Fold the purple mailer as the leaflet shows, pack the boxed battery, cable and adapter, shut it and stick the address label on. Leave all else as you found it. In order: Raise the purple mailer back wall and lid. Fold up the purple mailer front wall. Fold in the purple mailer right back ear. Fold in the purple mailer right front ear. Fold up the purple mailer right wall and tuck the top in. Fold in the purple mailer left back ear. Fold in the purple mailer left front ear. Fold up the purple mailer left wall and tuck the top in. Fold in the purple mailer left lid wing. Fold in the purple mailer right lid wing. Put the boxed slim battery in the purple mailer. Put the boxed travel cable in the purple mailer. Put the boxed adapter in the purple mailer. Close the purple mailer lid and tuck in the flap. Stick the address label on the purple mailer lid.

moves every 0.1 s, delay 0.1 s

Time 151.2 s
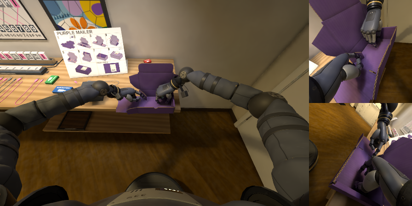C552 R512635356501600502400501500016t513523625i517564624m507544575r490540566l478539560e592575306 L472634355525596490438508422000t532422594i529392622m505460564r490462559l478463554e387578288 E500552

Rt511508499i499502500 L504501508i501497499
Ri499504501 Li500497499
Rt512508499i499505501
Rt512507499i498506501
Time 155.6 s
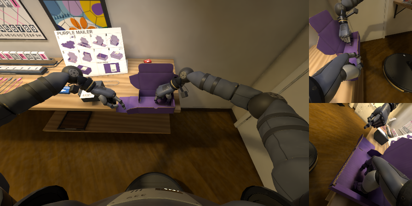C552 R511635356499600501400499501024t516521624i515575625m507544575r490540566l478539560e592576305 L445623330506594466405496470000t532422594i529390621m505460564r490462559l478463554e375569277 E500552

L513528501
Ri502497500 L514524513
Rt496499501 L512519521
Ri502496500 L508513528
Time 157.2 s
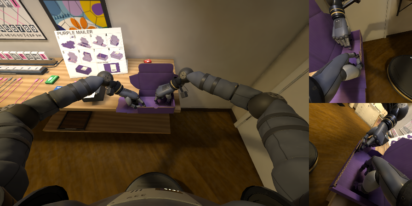C551 R511635356500600500400500500023t515520624i515572625m507544575r490540566l478539560e592576306 L471634342506594466405495471000t532422594i528389621m505460564r490462559l478463554e394578295 E500552

Rt497505500 Li501500500
Lt501500500
Rt498505500 Li501501500
Ri501493500 Lt501500501
Rt498506500 Li501501501
hold
Lt501501500
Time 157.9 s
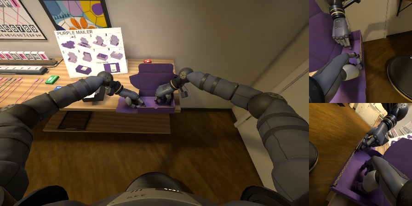C551 R511635356500600500400500500022t515521625i515572626m507544575r490540566l478539560e592576306 L471634342506594466405495471000t532422595i529389621m505460564r490462559l478463554e394578295 E500552

Rt498507499i501493499 L499501504
L496499508i500501500
L491493515
Ri501492499 L486487520e501490505
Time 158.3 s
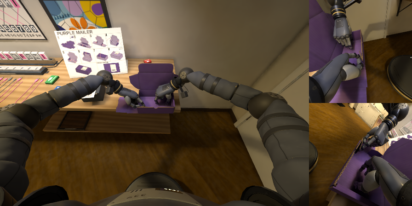C551 R511635356500600500400500500022t514521625i515572626m507544575r490540566l478539560e592576306 L469632344506594466404495471000t533423595i529390622m505460564r490462559l478463554e394577296 E500552

Rt499507499 L484481519t499499500e499487505
Rt499508499 L485477514e496487502
L485476507500498500500e490488496
L484477500501496500500e483488489
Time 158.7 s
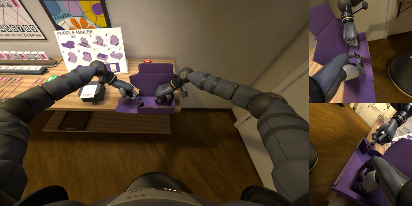C551 R511635356499600500400499500022t514521625i515572626m507544575r490540566l478539560e592576306 L463623349506594466405495471000t532422595i529391622m505460564r490462559l478463554e393573297 E500552

Ri501491499 L480483490503492500500i499500500e472489477
Rt499509498i501491498 L475489483506488500500
Rt499509499 L471494477507485499500
Ri502491498 L470495475507484499500
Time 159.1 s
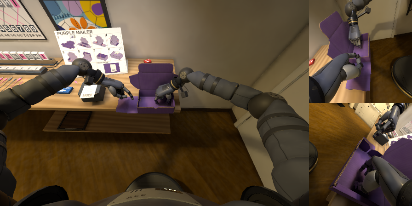C551 R511635356499600500400499500022t514521624i515572625m507544575r490540566l478539560e592576306 L454616343510596474410498457000t532422595i529391622m505460564r490462559l478463554e382568287 E500552

Rt500509499 L471496475507484499500
L472497477506484499500
Ri500500501 L477498482505487499500
Rt499505500i499501501 L484499488504491499500
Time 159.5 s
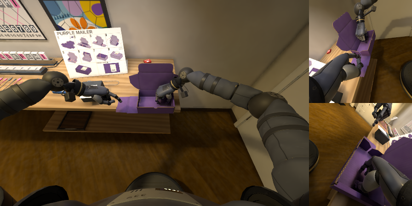C551 R512635356501600501400501500015t515524624i516565624m507544575r490540566l478539560e592575306 L441614332516598488423505437000t532422595i528391622m505460564r490462559l478463554e367562265 E500552

Ri499503501 L492500495
Rt500505500i499505501
Ri499506501 L500502503499500500500
Rt500504500i499507502 L500502504
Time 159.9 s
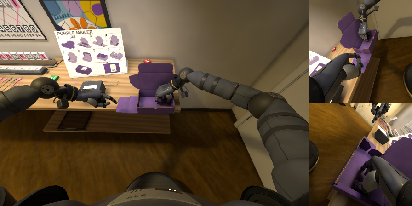C551 R512635356501600500400501500015t514524624i516564624m507544575r490540566l478539560e592576306 L438613329517598492426508433000t532422595i528391622m505460564r490462559l478463554e364559256 E500552

Ri498508502
Rt500503500i498510502 Lt500506506i498500500m500500501
Rt500503500i498511502 Lt497527523i494501501m500499503r501500501l501500501
Rt501502501i498513502 Lt491556532i490503502m501498507r501499503
Ri498514502 Lt488572524i491504502m501499507l501500502
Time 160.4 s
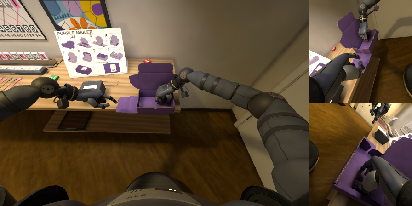C551 R512635356501600500400501500015t514525624i516565624m507544575r490540566l478539560e592576306 L438613330517598492427507433000t531435609i524391622m505459566r490462559l478463554e364559256 E500552

Rt501501501i498515502 Lt486564507i493503501m501499506r500498506l501499504
Rt501500500i498515501 Lt490542497m500498504
Ri498515501 Lm500498503l500499502
Rt501499500i498516501 Ll500499501
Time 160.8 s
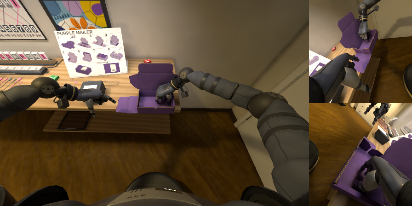C551 R512635356501600501400501500016t515525624i515568625m507544575r490540566l478539560e592576306 L438613330517598492427507433067t517508624i516394623m506457573r490460565l479462558e364559256 E500552

Rt501498501 Ll500499501
Ri498516502
Rt501497501
Ri498514502
Ri498515501 L500503502500499500500t500487502i500514502
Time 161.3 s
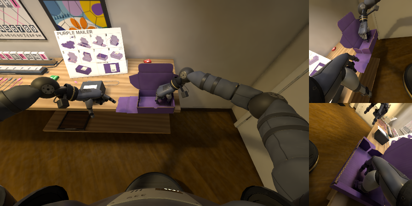C551 R512635356500600501400500500018t515524624i515570625m507544575r490540566l478539560e592576306 L438613330517598492427507433072t515512623i516394623m506457574r490460566l479461559e364559256 E500552

Rt500497501 L501505501502498500500t500483502i500519502
Rt500496501 L501509501505496499500i499517501
Ri498515501 L502513499507494497500t499489500i499512500
L503515498508492497500t500490499i500512500
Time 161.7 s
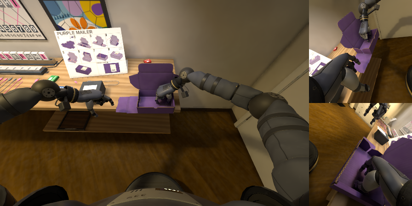C551 R512635356500600500400500500019t515524624i515571625m507544575r490540566l478539560e592576305 L439615329519598498430512430046t515496625i515413625m506457574r490460566l479461559e363559253 E500552

Rt500495501 L504515498509492497500t500489499i500512500
L504515498509492497500t500489500i500511500
L504515498509493497500t500490500i500505500
Rt500494501 L504514498509493497500t500500501
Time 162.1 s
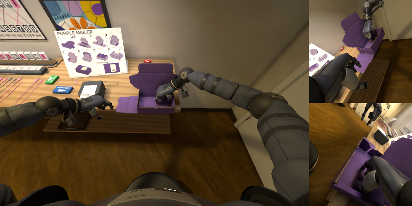C551 R512635356500600501400500500019t515524624i515571625m507544575r490540566l478539560e592576306 L440620328522597512438523425029t515485624i515425625m506457574r490460566l479461559e362558249 E500552

L504513498508494497500t501491499i502512498m500500498r500499499l500500499
L504512499507495497500t500497500i500502500m499500500r500500501l501500500
Rt500494501 L504513499507494497500t501489498i501509498m500500499r500500499l500500499
Rt500493501 L504513499507494497500t499500500i499495501m500500501r500500501l500500501e502519491
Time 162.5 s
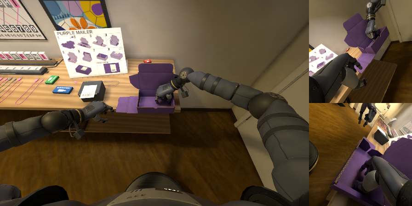C551 R512635356500600501400500500019t515524624i515571625m507544575r490540566l478539560e592576305 L443626326525593527447536423017t516477624i516433625m506457573r490460566l479461559e362562246 E500552

L504513499508493497500e502522488
L504515499508492497500t499504501
Rt500493501i499514501 L505516499509492497500
L505517498510492497500
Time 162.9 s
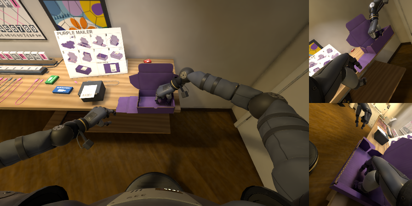C551 R512635356500600501400500500019t515523624i515571625m507544575r490540566l478539560e592576305 L445630325526589539456546423019t515477624i515429625m506457574r490460566l478461560e364569242 E500552

L504518499509493497500
Rt500493501 L504522501508495497500
L505526503508496497500
Rt500492501 L504530504508496497500e523541478
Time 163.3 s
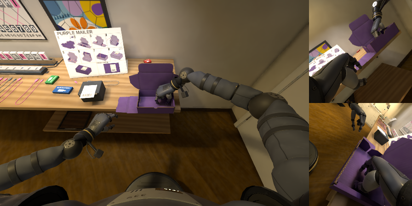C551 R512635356499600501400499500020t515523624i515571625m507544575r490540566l478539560e592576305 L447639325525580555467560427020t515478625i515429626m506457574r490460566l478461560e371589232 E500552

L504532506507497498500e526539480
L504532507506498498500e527535485
L504530508506498498500
L503522513505499498500
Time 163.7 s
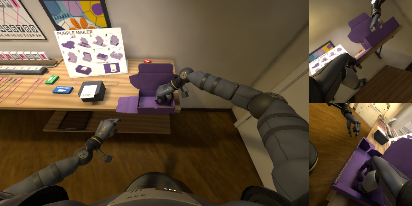C551 R512635356499600501400499500020t515523624i515571625m507544575r490540566l478539560e592576305 L448652327525573564473569433020t515478625i515429626m506457574r490460566l478461560e382604225 E500552

L502514519
L500508524
Rt499492501 L500504525500500500500
L499502521
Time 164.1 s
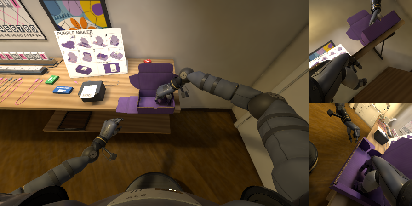C551 R512635356499600501400499500020t515523624i515571625m507544575r490540566l478539560e592576305 L449656333526570566474571435020t515478625i515429626m506457574r490460566l478461560e384607230 E500552

L500502514
Rt499491501 L500502508
hold
hold
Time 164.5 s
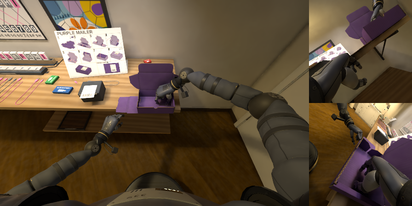C551 R512635356499600501400499500020t515523624i515571625m507544575r490540566l478539560e592576305 L449657339526570567474572435020t515478625i515429626m506457574r490460566l478461560e386609234 E500552

L500493501
L500485501
Rt499491502 L500477502498500501500
L501472503496501501500e485485504
